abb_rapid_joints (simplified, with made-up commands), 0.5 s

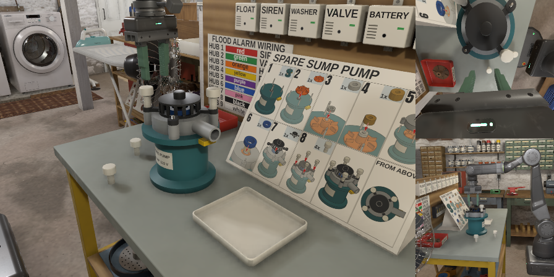R joints -4 20 73 0 87 85, 521 -38 233, 0 -1 -100, -99 -16 0, 44. Torso joints 382. Base. Camera 156 -691 396, 57 72 -41, 78 -62 -1
MoveAbsJ [-3.6,20.0,72.8,-0.4,87.3,84.6], v10, fine, tool0;
g_MoveTo 44.0;
Set_torso [381.8];
Set_base [0.0,0.0,0.0];

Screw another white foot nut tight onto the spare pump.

MoveAbsJ [-12.1,22.0,89.4,-0.2,68.6,49.4], v300, fine, tool0;
Set_base [0.0,-0.1,0.0];
